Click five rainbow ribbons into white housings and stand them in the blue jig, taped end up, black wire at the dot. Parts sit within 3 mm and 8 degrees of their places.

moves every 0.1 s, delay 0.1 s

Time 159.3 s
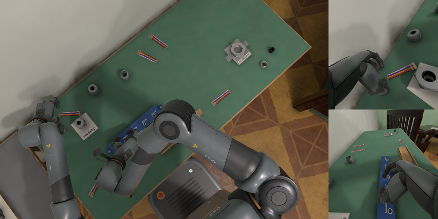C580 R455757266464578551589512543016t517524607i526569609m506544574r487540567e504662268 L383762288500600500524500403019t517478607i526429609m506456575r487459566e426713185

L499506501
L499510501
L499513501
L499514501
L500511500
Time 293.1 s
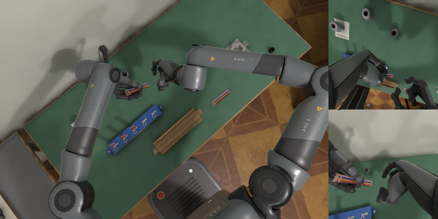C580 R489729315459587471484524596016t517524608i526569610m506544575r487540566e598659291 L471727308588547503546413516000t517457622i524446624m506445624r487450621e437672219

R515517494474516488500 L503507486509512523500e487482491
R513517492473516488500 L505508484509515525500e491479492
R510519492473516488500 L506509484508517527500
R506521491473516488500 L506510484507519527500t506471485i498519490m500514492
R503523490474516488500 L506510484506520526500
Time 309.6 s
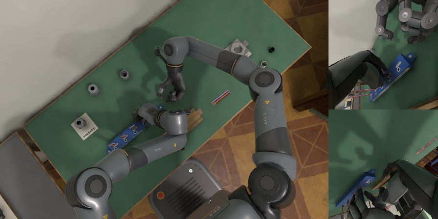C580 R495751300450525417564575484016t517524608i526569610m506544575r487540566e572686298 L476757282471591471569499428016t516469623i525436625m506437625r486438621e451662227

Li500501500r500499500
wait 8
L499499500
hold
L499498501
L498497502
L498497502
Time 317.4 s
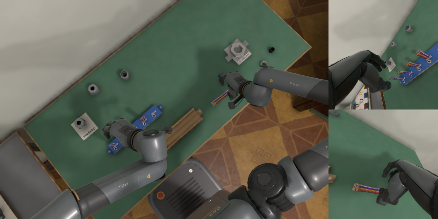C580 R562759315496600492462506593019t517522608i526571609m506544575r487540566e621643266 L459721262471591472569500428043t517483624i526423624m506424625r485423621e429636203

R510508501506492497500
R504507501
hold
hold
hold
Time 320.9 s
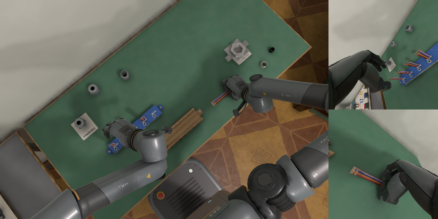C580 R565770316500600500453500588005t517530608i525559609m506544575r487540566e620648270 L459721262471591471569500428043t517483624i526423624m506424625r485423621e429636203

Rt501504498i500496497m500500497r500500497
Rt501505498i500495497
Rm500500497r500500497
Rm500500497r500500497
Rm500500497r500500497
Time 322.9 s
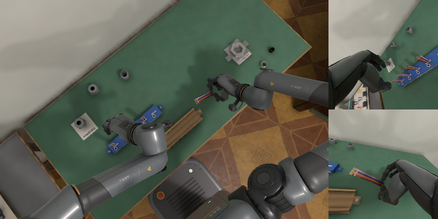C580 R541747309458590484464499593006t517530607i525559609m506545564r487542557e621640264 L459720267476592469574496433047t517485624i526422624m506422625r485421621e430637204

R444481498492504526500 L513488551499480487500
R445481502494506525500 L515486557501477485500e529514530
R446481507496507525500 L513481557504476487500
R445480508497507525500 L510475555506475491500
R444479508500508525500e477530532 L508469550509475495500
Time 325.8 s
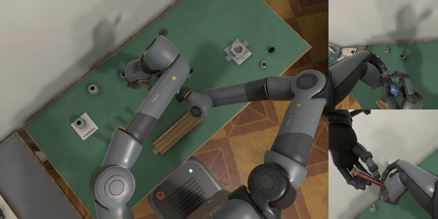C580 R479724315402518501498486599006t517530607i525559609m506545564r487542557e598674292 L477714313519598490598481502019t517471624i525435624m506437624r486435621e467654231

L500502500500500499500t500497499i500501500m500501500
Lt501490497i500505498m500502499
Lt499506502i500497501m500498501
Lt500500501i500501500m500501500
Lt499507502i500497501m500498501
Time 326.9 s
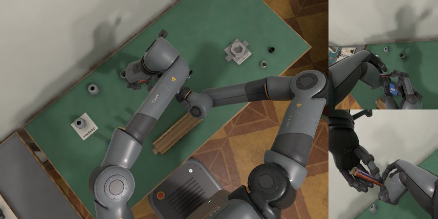C580 R479724315402518501498486599006t517530607i525559609m506545564r487542557e598674292 L477716313520597490598480502015t517469623i525437625m506438625r486437621e466654231

Lt500496500i499506500m500505500r500504500
Lt500496500i499506500m500505500r500504500
Li499506500m500505500r500504500
Lt500496501m500505500r500504500
Lt500496500m500504500r500505500
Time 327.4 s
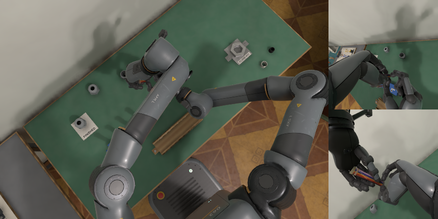C580 R479724315402518501498486599006t517530607i525559609m506545564r487542557e598674292 L477716313520597490598480502001t517463623i524446625m506446625r487444621e466654231

Lt501494498i500505498m500502499r501507500
Lt503481492i499513495m500505497r501507500
Lt505469484i498520490m500509494
Lt505467482i498522489m500511494
Lt505467482i498523489m500512494
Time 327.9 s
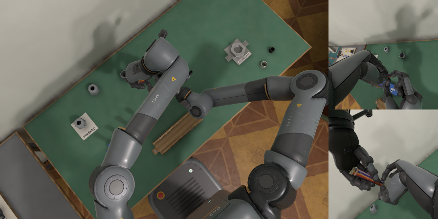C580 R479724315402518501498486599006t517530607i525559609m506545564r487542557e598674292 L477716313520597490598480502000t516460623i524448625m506447624r487452621e466654231

hold
Lt506468483
hold
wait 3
Lt503483493i499512495m500506497
Lt500501500i500501500m500501500
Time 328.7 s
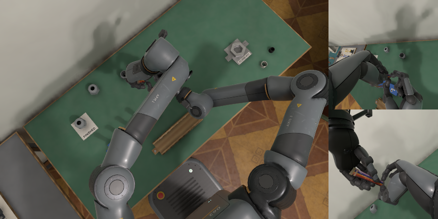C580 R479724315402518501498486599006t517530607i525559609m506545564r487542557e598674292 L477716313520597490598480502000t516460623i524448625m506447625r487452621e466654231

Li500499500m500499500r500499500
Lt500501500i500498500m500498500r500498500
Lt500501500i500497500m500497500r500497500
Rt500506498i500495499r500501500 Lt500501499i501493501m500497500r500496500
Lt500507500i501486500m500492500r499488500
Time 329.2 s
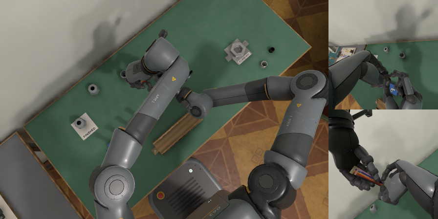C580 R479724315402518501498486599006t517530608i525558609m506545564r487542557e598674292 L477716313520597490598480502002t516464623i524448625m506444625r487450621e466654231

Lt501508500i502485498r499488500
Lt501506501i501488499r499491500
Lt501500500i500498499r500496500
Lt500498500
Lr500499500
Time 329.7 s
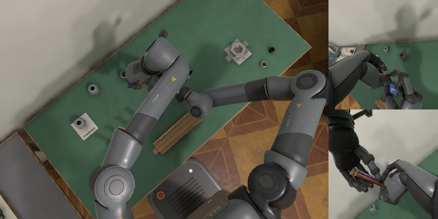C580 R478724315402518501498486599005t517530607i525559610m506545564r486543557e598674292 L477716313520597490598480502018t517470623i525435625m506437625r486438621e466654231

Li500502500
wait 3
L500500499
hold
L500500499
Rt501505498i500494496
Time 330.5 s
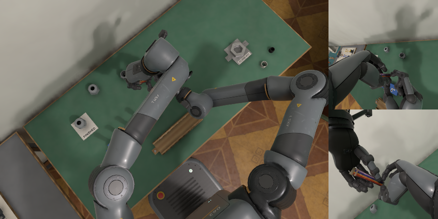C580 R478724315402518501498486599005t517530607i525559610m506545564r486543557e598674292 L477716313520597490598480502015t517469623i525437625m506437625r486437621e466654231

hold
hold
hold
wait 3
Lt500496500i500505500m500506500r500504500
hold
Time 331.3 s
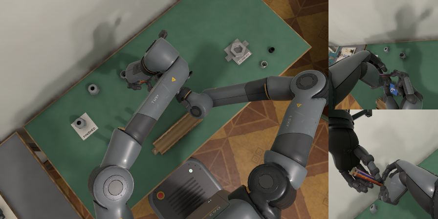C580 R479724315402518501498486599005t517530608i525558609m506545564r486543557e598674292 L477716313520597490598480502015t517469623i525438625m506437625r486437621e466654231

Lt500496500i499506500m500506499r500504500
Lt500496500i499506500m500506499r500505500
Lt500496500i499506500m500506500
Lt500496500r500505500
Lt500496500m500501500r500505500
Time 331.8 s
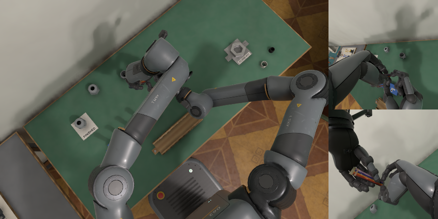C580 R479724315402518501498486599005t517530608i525558609m506545564r486543557e598674292 L477716313520597490598480502000t517463624i524446625m506447625r487444621e466654231

Lt501488496i499508497m500503498r501508500
Lt503475489i499515493m500507496
Lt505466481i498521489m500511494
hold
Li498522489m500513493
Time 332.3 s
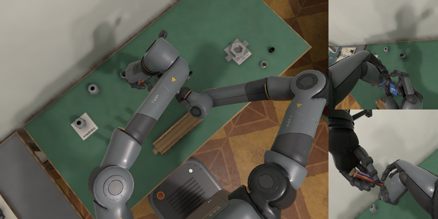C580 R479724315402518501498486599006t517530608i525558609m506545564r486543557e598674292 L477716313520597490598480502000t516459623i524448625m506447625r487452621e466654231

Lt506468483
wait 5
Rt501503499i500497499
Rt499500500i500499500
Rt500499500i500501500
Rt500498500i500502500
Rt500497500i500503500
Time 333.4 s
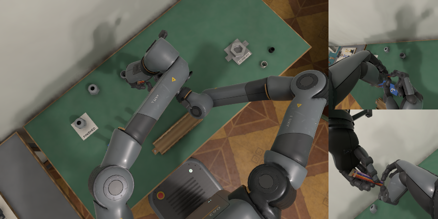C580 R479724315402518501498486599006t516529608i525558609m506545564r486543557e598674292 L477716313520597490598480502000t516459622i524448625m506447625r487453621e466654231

Rt500496500i500504500
Rt500493500i501509500m500499504r500499504
Rt501496500m500500506r500499505
Rt501499500m500500506r500499505
Rm500500506r500499505
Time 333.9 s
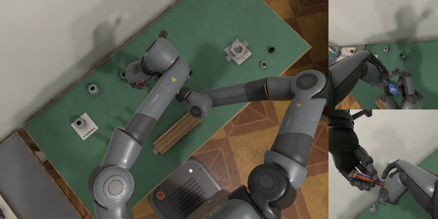C580 R479724315402518501498486599017t517522608i526567609m506544567r487542560e598674292 L477716313520597490598480502000t516459622i524448625m506447625r487453621e466654231

Rm500499505r500499505
Rt500501500m500499504r500499504
hold
hold
R503499499 Lt507469484i498522489m500514493
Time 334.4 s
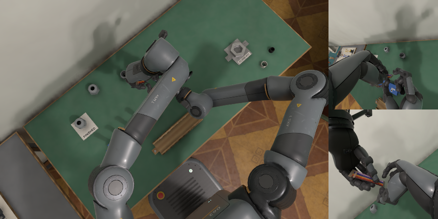C580 R478724315402518501498486599016t517524608i526569609m506543574r487541566e598674292 L477716313520597490598480502000t516459622i524448625m506447625r487453621e466654231

R507499500
R511500504500499498500
R513503509500497495500
R512509519498496489500 L499499499
R509518528495495484500 L498498499
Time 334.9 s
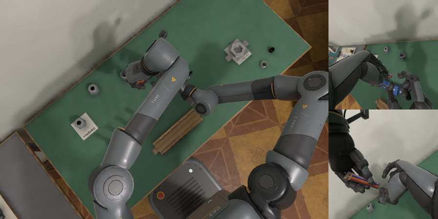C580 R483725317403524498495486599016t517524608i526569609m506543574r487541566e602671291 L477716313520597490598480502000t517459623i524448625m506447625r487453621e466654231

R506526535490494479500 L496498498500501501500
R506532540485495475500 L494500496500503502500
R508532539480498474500 L496505493500507504500
R512531534477500475500 L501513488499513507500
R517527527475501475500 L506522483498519510500e490493496
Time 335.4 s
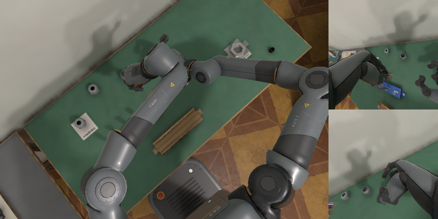C580 R488741336421558479487517598016t517524608i526569609m506543574r487541566e599666292 L475717310515598488599485494000t517459623i524448625m506447625r487453621e462652229

R522525520475501475500 L511530480498524513500m500514492
R524521512475502476500 L514535478496527515500
R526519504474502476500 L515537478494528515500
R526513497473501477500 L516537479493528514500
R526507491473500478500 L514536480492526513500e512504504
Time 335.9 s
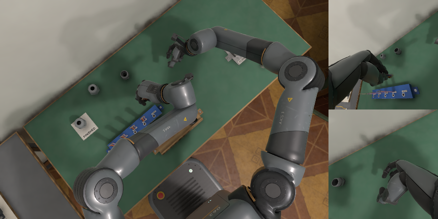C580 R501754343449569449507563578016t517524608i526569609m506543574r487541566e585660297 L481734299482597481586506449000t517460623i524448625m506447625r487453621e459651228

R525501484472499479500 L511534483492521511500
R523497479472499480500 L509530487494515508500
R520498476474499482500 L505525492496509504500
R515498477478498485500 L502518496498504502500
R511499481484497489500 L501512498
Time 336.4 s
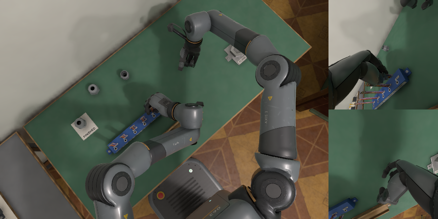C580 R514752332472550418533585541016t517524608i526569609m506543574r487541566e572664300 L485750292462590480565511425000t517460623i524448625m506447625r487453621e465656231

R506500486490497493500 L501507500e497509500
R503501492495498496500 L500503500
hold
R501500499499500500500
hold
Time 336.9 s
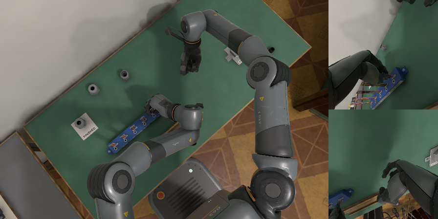C580 R516752328478542412540586531016t517524608i526569609m506543574r487541566e567667301 L485753292461590479565511425000t517460623i524448625m506447625r487453621e465660231

hold
Lm500515491
hold
hold
L500500500
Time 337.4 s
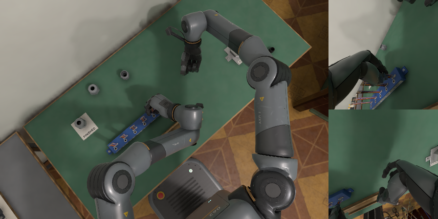C580 R516752327478541411540586530016t517524608i526569609m506543574r487541566e567668301 L485753292461590479565511425000t517460623i524448625m506447625r487453621e465659231

L499501500
L499503500
L499504499
L500504499
L500503500e495507499
R500500500 L500502500e493510499
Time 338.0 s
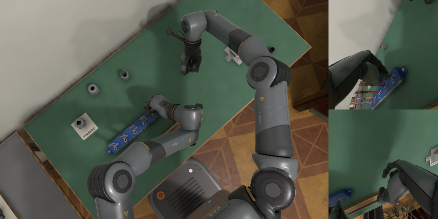C580 R516752327478541411540586530016t517524608i526569609m506543574r487541566e567668301 L485754292461590479565511425000t517460623i524448625m506447625r487453621e465660231

Le494508499
L500501500
hold
hold
hold
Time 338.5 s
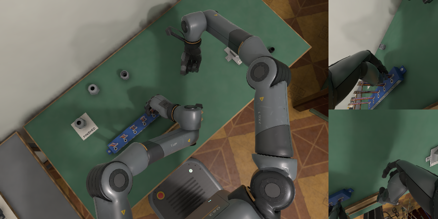C580 R516752328478541411540586530016t517524608i526569609m506543574r487541566e567668301 L485755292461590479565511425000t517460623i524448625m506447625r487453621e463664231

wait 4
L500501500
L500502499
L500503498
L500504498
L500507498
L500509497
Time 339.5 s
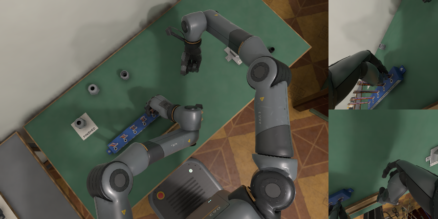C580 R516752327478541411540586530016t517524608i526569609m506543574r487541566e567668301 L485756291461590480565511425000t517460623i524448625m506447625r487453621e463664231

Re500500501 L500511496e495511499
L500513496499500499500e493516498
L500515495t506467482m500511494e494515498
L500517494
L500518494
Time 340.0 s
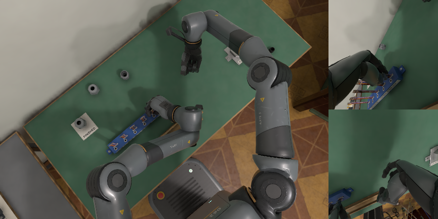C580 R517752327478541412540586530016t517524608i526569609m506543574r487541566e567668301 L485756291461590481565512425000t516459622i524448625m506447624r487453621e461668231

L500518495
hold
L499517495t507470484
hold
hold
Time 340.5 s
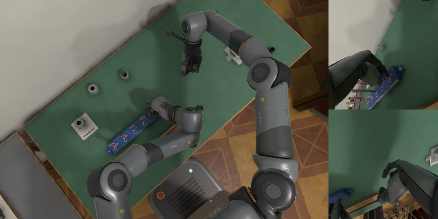C580 R517752327478541412540586530016t517524608i526569609m506543574r487541566e567668301 L485757291460590481565513425000t514457621i524446625m506445625r487453621e462669231

hold
hold
hold
hold
L500515494
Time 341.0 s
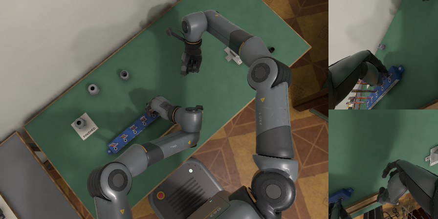C580 R517752327478541412540586530016t517524608i526569609m506543574r487541566e567668301 L485757291460590481565513425000t514456621i524446625m506444625r487453621e462669231

hold
L500513495
L501510495
L501507497
L501504498
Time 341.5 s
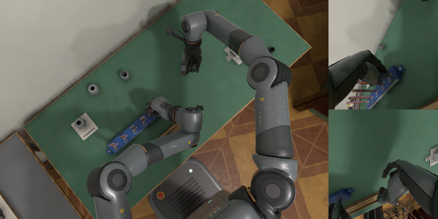C580 R516752327478541412540586530016t517524608i526569609m506543574r487541566e567668301 L485757291460590481565512425000t514456621i524446626m506444626r487453621e461669231

L501502498
L501501499
hold
hold
hold
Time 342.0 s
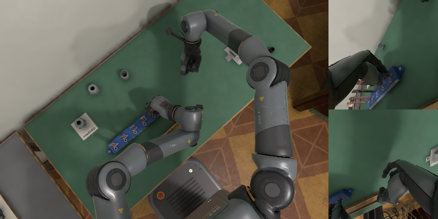C580 R516752328478541411540586530016t517524608i526569609m506543574r487541566e567668301 L485757291461590480565511425000t514456621i524446626m506444626r487453621e461668230

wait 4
Lt503485494i499513495m500508497
Lt500501500i500501500m500501500
Li500499500m500499500r500499500
Lt500501500i500499500m500498500r500498500
Lt500501499i500498499m500498499r500497500
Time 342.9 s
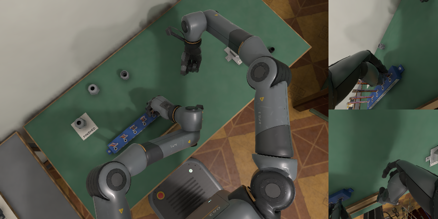C580 R516752327478541411540586530016t517524608i526569609m506543574r487541566e567668301 L486757291461590480565511425000t514459622i524444626m506443626r487452621e461668230

Lt500502499i500498499m500497499r500496500
Lt501510501i501488500m500494499r499487501
Lt502511502i501491499r499489500
Lt502508502i500496499m500497500
Lr500495500
